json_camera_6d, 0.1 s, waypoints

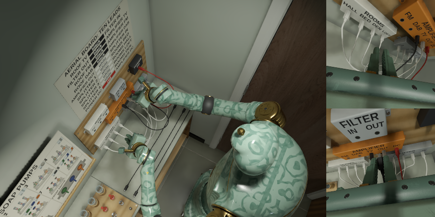R -129 -61 1358, -60 -1 80, 48 -81 35, 14. L -170 143 1385, -47 -31 83, 36 -92 -14, 8. Base. Camera 1593, -2 -42 -91
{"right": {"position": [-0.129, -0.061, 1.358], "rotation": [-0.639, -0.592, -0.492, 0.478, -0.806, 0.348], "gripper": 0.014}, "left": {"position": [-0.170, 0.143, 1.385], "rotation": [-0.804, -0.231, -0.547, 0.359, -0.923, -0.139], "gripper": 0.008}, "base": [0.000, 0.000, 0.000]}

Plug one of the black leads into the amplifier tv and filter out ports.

{"right": {"position": [-0.127, -0.062, 1.357], "rotation": [-0.638, -0.598, -0.485, 0.479, -0.802, 0.358], "gripper": 0.000}, "left": {"position": [-0.170, 0.142, 1.384], "rotation": [-0.801, -0.241, -0.549, 0.371, -0.918, -0.138], "gripper": 0.009}, "base": [0.000, 0.000, 0.000]}
